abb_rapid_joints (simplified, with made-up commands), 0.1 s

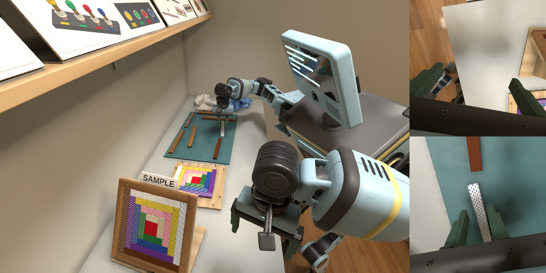R joints 123 108 -76 125 -83 99 -44, 312 -513 68, 0 0 -100, 88 -47 0, 31. L joints 159 31 -106 77 -63 99 80, 580 210 226, 0 -1 -100, 60 -80 0, 110. Torso joints 259. Base. Camera 779 404 666, -30 -78 -55, -92 38 -3
T_ROB_R: MoveAbsJ [123.3,107.8,-76.1,125.2,-82.8,99.0,-44.0], v10, fine, tool0;
T_ROB_R: g_MoveTo 30.7;
T_ROB_L: MoveAbsJ [159.5,31.1,-105.9,76.5,-62.6,98.7,80.4], v10, fine, tool0;
T_ROB_L: g_MoveTo 110.0;
Set_torso [258.7];
Set_base [0.0,0.0,0.0];

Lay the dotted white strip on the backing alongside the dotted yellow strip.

T_ROB_R: MoveAbsJ [121.7,108.4,-78.3,125.8,-84.5,95.6,-44.3], v100, fine, tool0;
